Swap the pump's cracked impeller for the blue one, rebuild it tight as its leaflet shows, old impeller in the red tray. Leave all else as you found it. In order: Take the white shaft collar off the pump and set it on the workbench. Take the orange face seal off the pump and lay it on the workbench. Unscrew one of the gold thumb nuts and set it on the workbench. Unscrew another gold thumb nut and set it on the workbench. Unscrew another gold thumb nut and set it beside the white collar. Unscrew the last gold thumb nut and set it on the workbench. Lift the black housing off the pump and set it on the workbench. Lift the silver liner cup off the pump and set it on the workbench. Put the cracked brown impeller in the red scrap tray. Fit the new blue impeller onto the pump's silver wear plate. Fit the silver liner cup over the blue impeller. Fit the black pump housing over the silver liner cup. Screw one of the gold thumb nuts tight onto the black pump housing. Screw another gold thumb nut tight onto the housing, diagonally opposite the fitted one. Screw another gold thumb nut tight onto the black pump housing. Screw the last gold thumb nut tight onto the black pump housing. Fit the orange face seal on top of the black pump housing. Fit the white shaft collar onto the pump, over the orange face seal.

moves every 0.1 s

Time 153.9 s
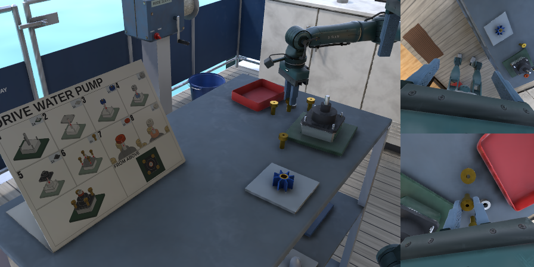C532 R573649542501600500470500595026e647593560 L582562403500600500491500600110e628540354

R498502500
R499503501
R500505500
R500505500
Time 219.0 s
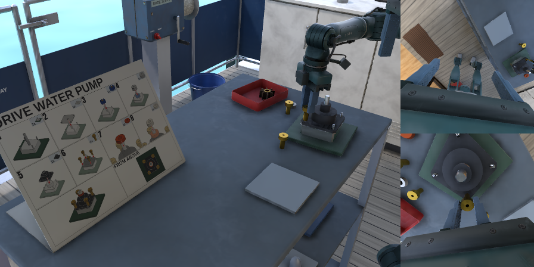C532 R578636507498600498530499405026e637588555 L582562403500600501491499600110e627540353

hold
hold
hold
hold
R501500500500525500500
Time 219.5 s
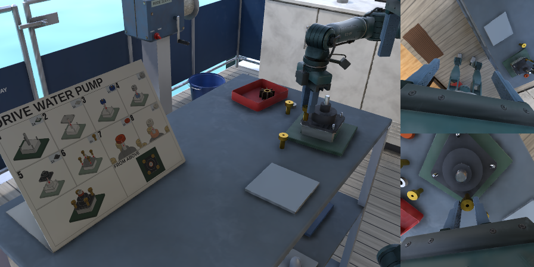C532 R578636507498600498525499403026e637588555 L582562403500600501491499600110e627540354

R501500500500549499500
R501500500499558499500
R500500500499560500500
R500500500499560500500
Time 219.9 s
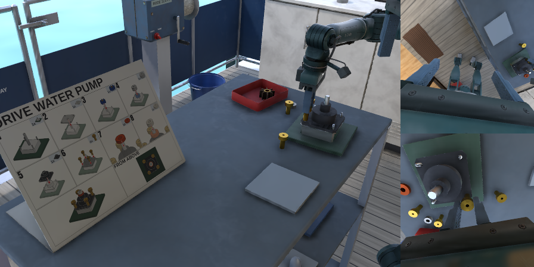C532 R578636506498600499442498418026e637589555 L582562403500600501491499600110e627540354

R501500501499560500500
R501500501499559500500
R501500501499559500500
R501500501499560500500
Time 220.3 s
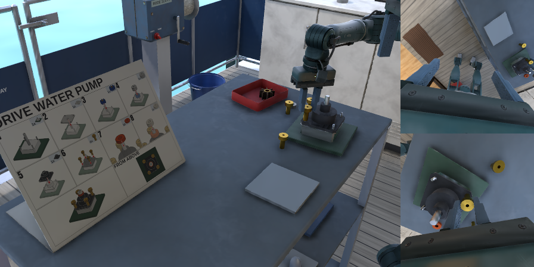C532 R578636506498600499400498494026e637591555 L582562403500600501491499600110e627540354

R501501501499560500500e501499501
R501501501499560500500
R502501501499560500500
R502501501500560500500
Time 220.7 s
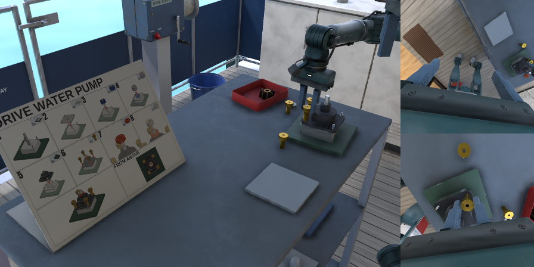C532 R578636506498600499433500574026e637591555 L582562403500600501491499600110e627540354

R502501501500559499500
R502501501499560499500
R502501501499560499500
R502501500499560499500
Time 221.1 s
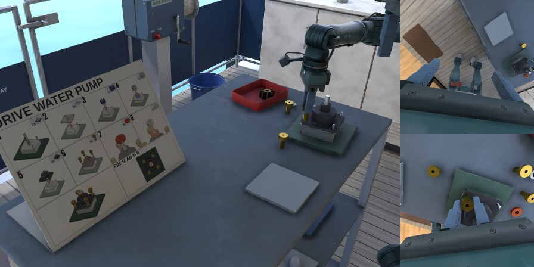C532 R578637507498600499516501599026e637592555 L582562403500600501491499600110e627540354

R502501500499559499500
R502501500499559499500e501499501
R502501500499560499500
R502501500498560499500
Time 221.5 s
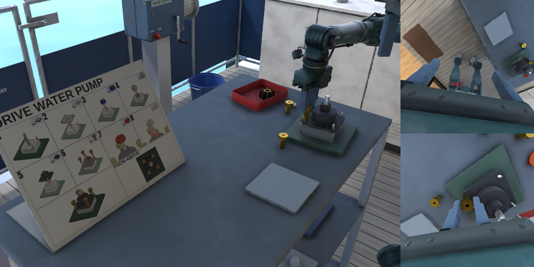C532 R578637507499600499587502549026e637592554 L582562403500600500491500600110e627540354

R502501499498559500500
R502501499499559500500
R502501499499555499500
R501501499499535499500
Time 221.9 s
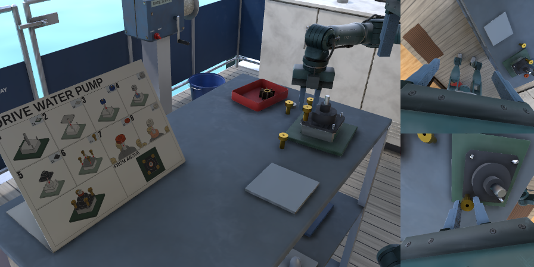C532 R578637507498600499595501470026e637594554 L582562403500600500491500600110e627540354

hold
R501501499500502500500
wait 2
R500500500500500500500
hold
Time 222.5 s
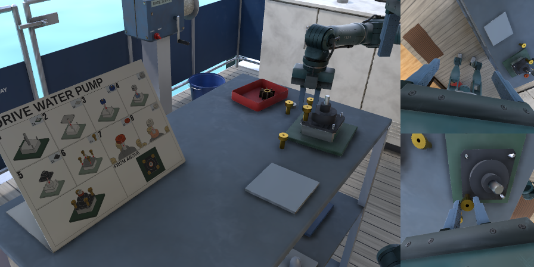C532 R578637507498600499594501465026e637594554 L582562403500600500491500600110e627540354

hold
hold
R501500499500474500512
R501501499500450500500
R501501499500441500500
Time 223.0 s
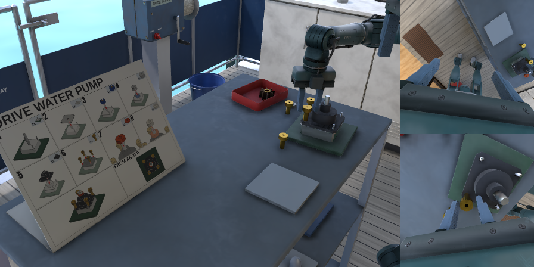C532 R579637506499600498599501511038e637594554 L582562403500600500491499600110e627540354

R500500500500441500500
R500500501500440500500
R500500501501440501500
R500500500501440501500
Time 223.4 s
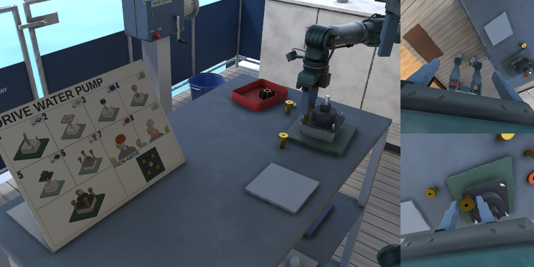C532 R579637507499600499553502585038e637593554 L582562403500600500491500600110e627540354

R500500500500440500500
R500500500500441500500
R499500500500441501500
R500500500500441501500
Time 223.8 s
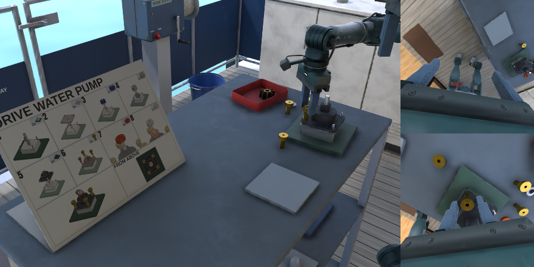C532 R578637507499600499467501594038e637592555 L582562403500600500491500600110e627540354

R500500500501441500500
R500500500501440500500e499493501
R500500500500440500500
R500499501500440500500
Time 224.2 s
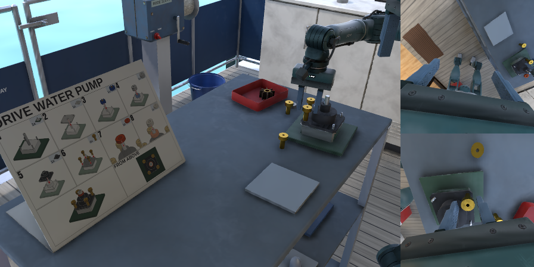C532 R579637507499600499406499533038e637590555 L582562403500600501491499600110e627540354

R500500500500441500500
R500500500500441501500
R500500500500441501500
R500499500501440500500
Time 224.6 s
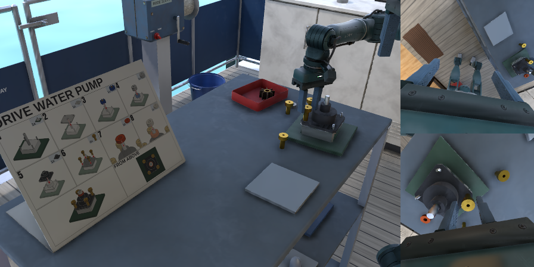C532 R579637507498600498415497448038e637590555 L582562403500600500491500600110e627540354

R500500500501440500500
R500500500500440500500
R500500500500440500500
R500500500501441500500
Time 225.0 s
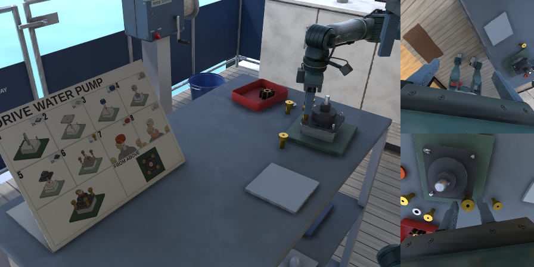C532 R578637507498600498488498401038e637590555 L582562403500600500491500600110e627540354

R500500500501445500478
R500500500500465500500
R500500500500487500500
hold
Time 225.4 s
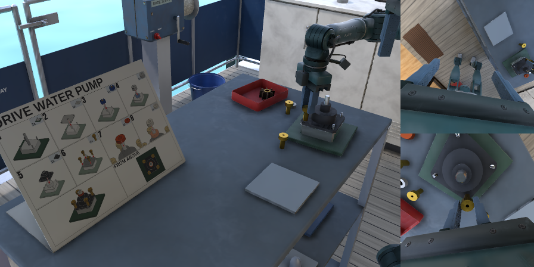C532 R578637507499600498530499405026e637590555 L582562403500600500491500600110e627540354

R500500500500504500500
R500500500500525500500
R500500500500548500500
R500500500500558500500e500499500
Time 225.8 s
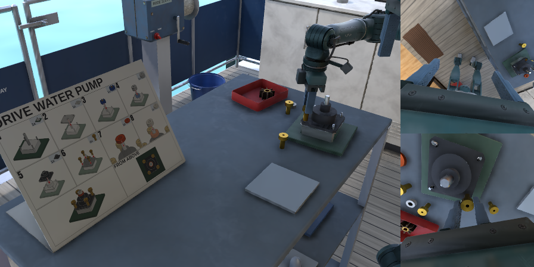C532 R578637506498600499482498402026e637590555 L582562403500600501491499600110e627540354

R500500500499559500500
R500500501499559500500
R500500501499560500500
R500500501499560500500
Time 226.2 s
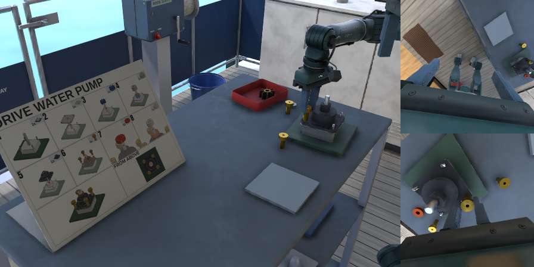C532 R578637506498600499412498452026e637590555 L582562403500600501491499600110e627540353

R500500501499560500500
R501500501499560500500
R501500501500560500500
R501500501500560500500e501499501
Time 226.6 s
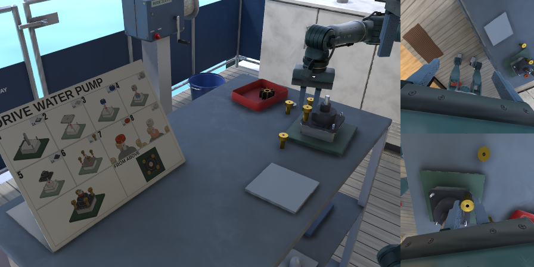C532 R578637506498600499408499539026e637591555 L582562403500600501491499600110e627540354

R502500501500559499500
R502500501499560499500
R502500501499560499500
R502500501499560499500
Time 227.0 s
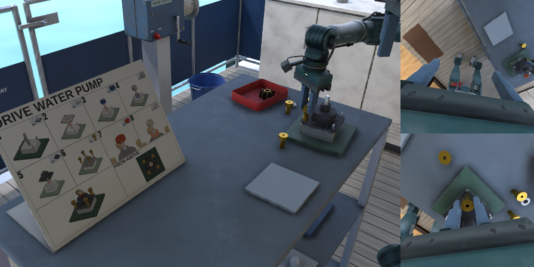C532 R578637506498600499472500596026e637592555 L582562403500600501491499600110e627540354

R503500501499560499500
R503501500499560499500
R503501500499559499500
R503501500499560499500
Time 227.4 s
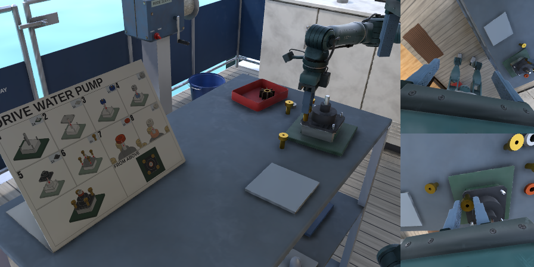C532 R578637507498600499558502581026e637593554 L582562403500600501491500600110e627540354

R502501499499559499500e501500501
R502501499498559499500
R502501499498559499500
R502501499499559499500
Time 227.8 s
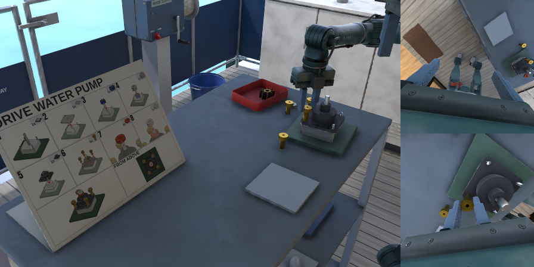C532 R578637507499600499600502506026e637594554 L582562403500600500491500600110e627540354

R502501499499555500500
R501501499499535500500
hold
hold
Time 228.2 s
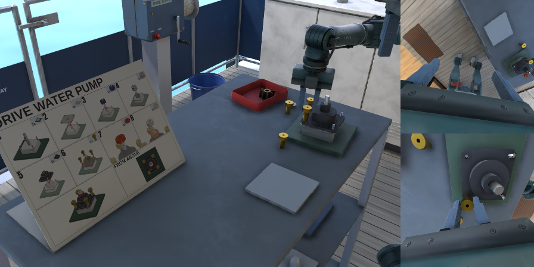C532 R578637507498600499593501465026e637594554 L582562403500600500491500600110e627540354

hold
R501500499500476500512
R501500499500451500500
R500500499500440500500
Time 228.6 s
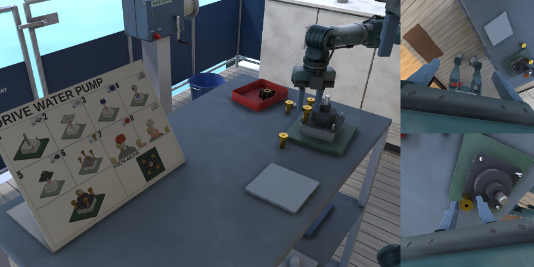C532 R578637507499600498599502510038e637594554 L582562403500600500491500600110e627540354

R500500500500440500500
R500500500501440500500
R500500500501441500500
R500500500500441500500
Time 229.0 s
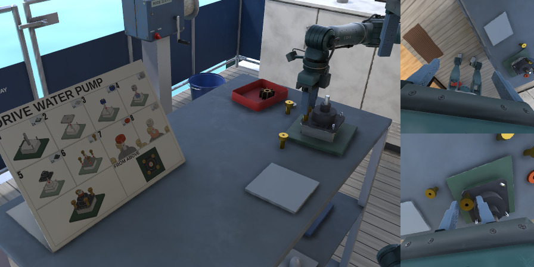C532 R578637506499600499554501584038e637593554 L582562403500600500491499600110e627540354

R500500500500441500500
R500500500500440501500e501495502
R500500500500440501500
R499499500500441501500
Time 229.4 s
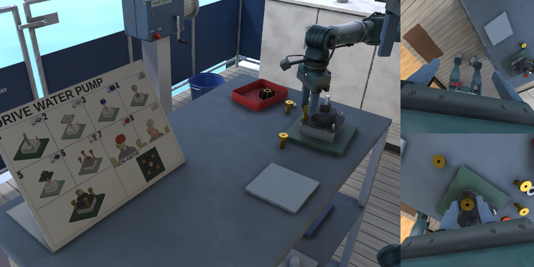C532 R578637506499600499468501595038e637592555 L582562403500600500491500600110e627540354

R500500500501441500500
R500500500501440500500
R500500500500440500500
R500499500500440500500
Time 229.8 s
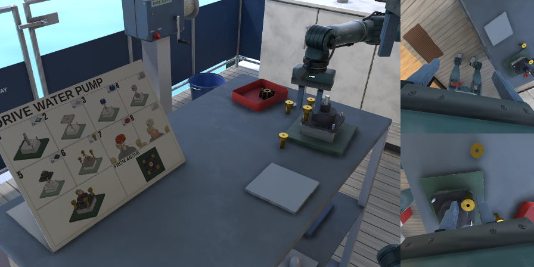C532 R578637506499600499406499535038e637591555 L582562403500600500491500600110e627540354

R500499500500440500500
R500500500500441500500
R500500500500441501500
R500500500501441501500
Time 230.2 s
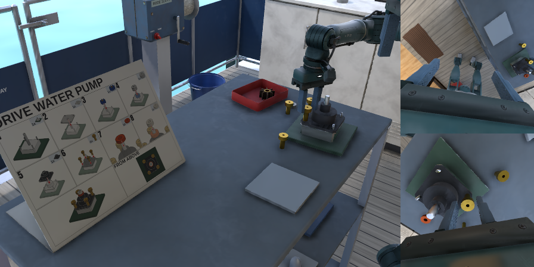C532 R578637506498600498414497448038e637591555 L582562403500600500491500600110e627540354

R500500500501441500500e500495501
R499500500500440500500
R499500500500440500500
R500500500501441500500
